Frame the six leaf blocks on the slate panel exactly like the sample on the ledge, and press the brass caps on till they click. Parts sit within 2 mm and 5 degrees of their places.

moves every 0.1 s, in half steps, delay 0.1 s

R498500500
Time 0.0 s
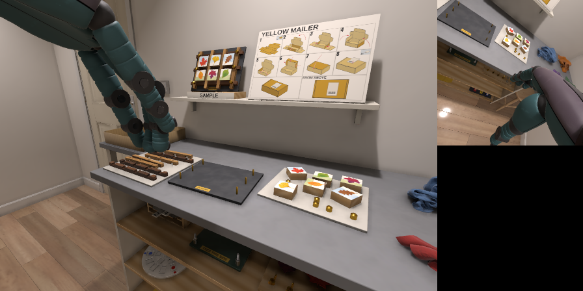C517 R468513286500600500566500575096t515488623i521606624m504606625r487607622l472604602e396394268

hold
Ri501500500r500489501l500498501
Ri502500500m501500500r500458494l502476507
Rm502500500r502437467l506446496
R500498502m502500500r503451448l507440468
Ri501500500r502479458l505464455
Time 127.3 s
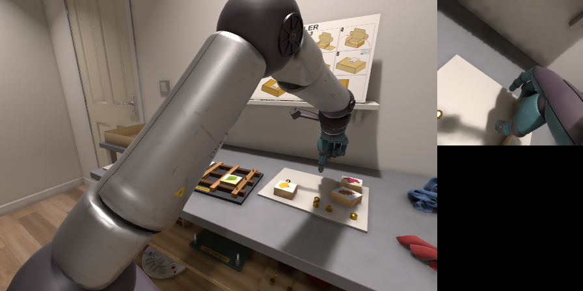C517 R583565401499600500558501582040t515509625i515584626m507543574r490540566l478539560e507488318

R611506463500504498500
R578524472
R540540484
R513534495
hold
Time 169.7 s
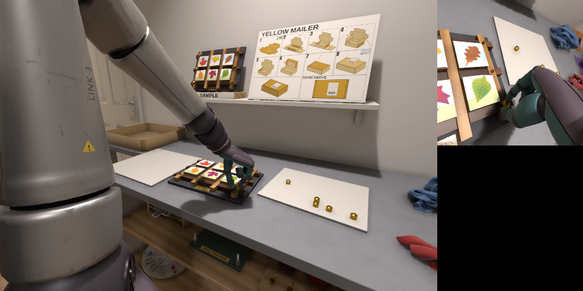C517 R509574385500600500596500528004t515533625i516559626m507544567r490542559l479540554e452469311

Rt500495500i499505500
hold
Rt500498500m500500502r500500502l500500502
Rl500499504
Rm499500502r500500502
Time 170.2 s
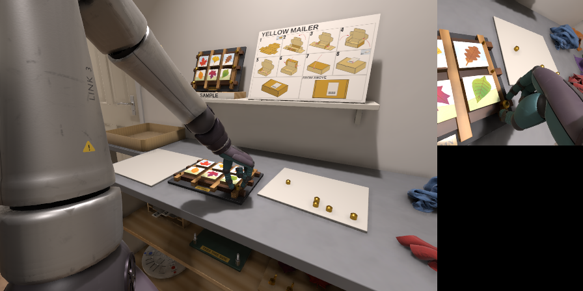C517 R509574385500600500596500528012t515528625i515565626m507544567r490542560l478540554e452469311

Rm499500502r500500502l501499503
R500496498m500500502r500500502
R504476499m500500502r500500502
R516456503m500500502r500500502l500500501
R548456517m500500502
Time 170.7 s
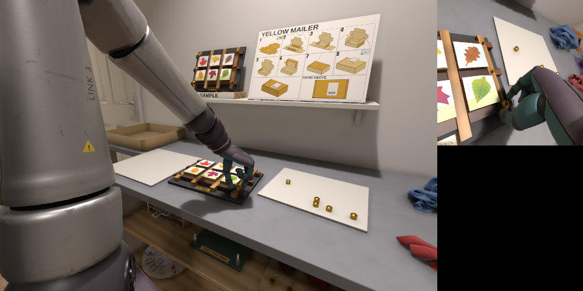C517 R509573385500600500596500528012t515528625i515565626m506544571r490542564l479539559e452469310

R583472531500498500500m500500502r500499501
R610488540m500500502r500499501
R619496544500496498500
R621500545502496498500
R621502545502496498500
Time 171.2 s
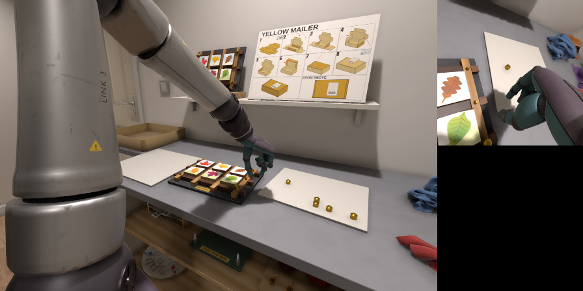C517 R527567392500600499596501529012t515528625i515565626m506544573r490541565l478539559e456471319

R621506545
R614512541500496500500
R582528528
R544542514
R513534505502500498500
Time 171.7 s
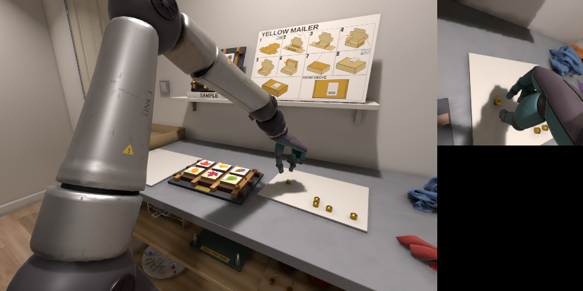C517 R553569402499600499595501532012t515528625i515565626m506544574r490541566l478539559e470479335

R502516500
hold
R500500498
hold
hold
hold
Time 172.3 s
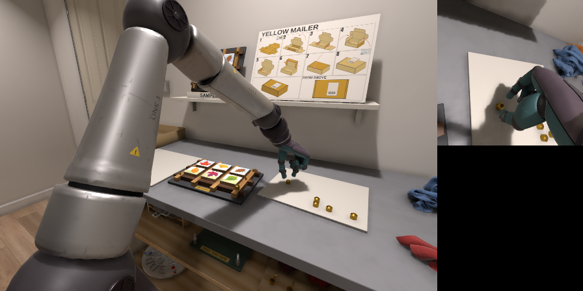C517 R555574403500600500595500532012t515528625i515565626m506544574r490541566l478539559e472481338

R499508496t500498500i500503500
R499520496
R499528496
R498528498m500499501
R498518498
hold
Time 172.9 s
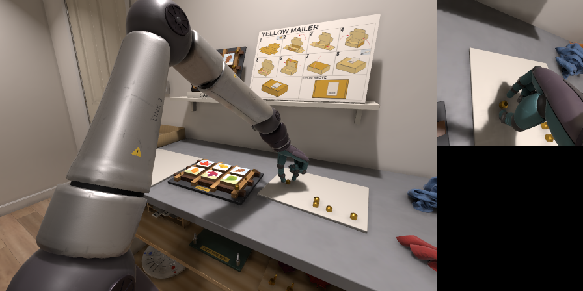C517 R554578403500600500595500532015t515526625i515568626m506544574r490541566l478539559e472483340

hold
hold
Rt500506500i500493500
hold
Rt500506500i501492500
Rt500505500i501492500
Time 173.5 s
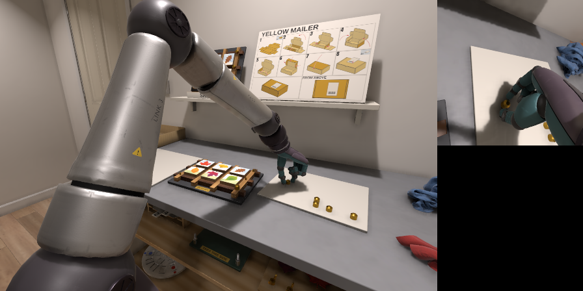C517 R554579403500600500595500532008t515530625i515563626m506543575r490541566l478539559e472483340

Rt500505500i501492500
Rt500502499i501495498
R500500498t501506498i502491497m500500498
Rt501511496i502489495m500500497r500500497l501500497
Rt502514496i502488496m500500497
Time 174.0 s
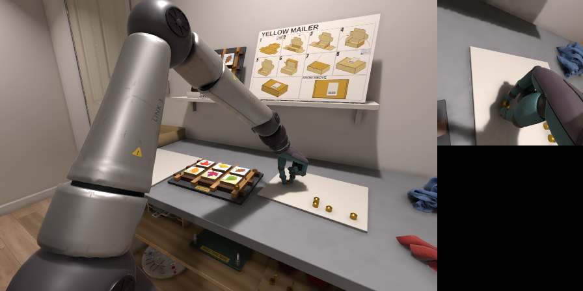C517 R554579403500600500595500532004t515532625i516558626m506543574r490541566l478539559e472483340

Rm500500497r500500497
R500488498m500500497r500500497l501501497
R500468498t501512496m500500497
R494446501500494500500i501487495m500500497r500500497l500500498
R482430506500486500500m500500497r500501497l500500498
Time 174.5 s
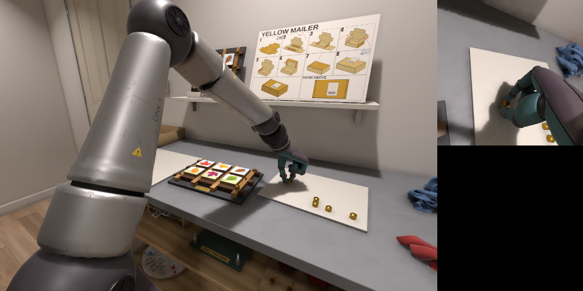C517 R554577403500600500595500532002t515533624i516558626m507543569r490541561l479540555e472482339

R468436514500476500500
R456458521500466500500i502488496m500500497r500501498l500501498
R450480524500462500500
R447492525500460500500
R447492525500458500500m500501498r500501499l500501499
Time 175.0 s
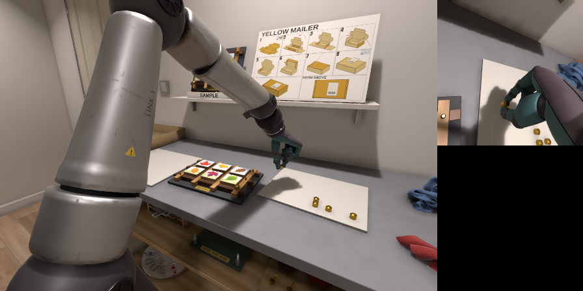C517 R547567407500600500587500549003t515533624i516558626m507544565r490542557l478540552e471477331

R447492525500458500500
R447492525502458500500
R445494525502460502500
R447494525502460502500
R447494525502460500500
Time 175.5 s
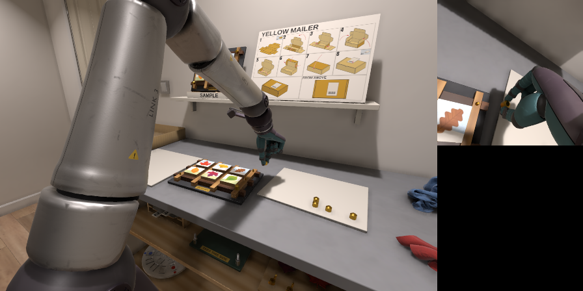C517 R535565413500600500567500575003t515533624i516558626m507545563r490542556l478541551e474475325

R457508519500466500500
R473528511500478500500
R487536503
R496524499
hold
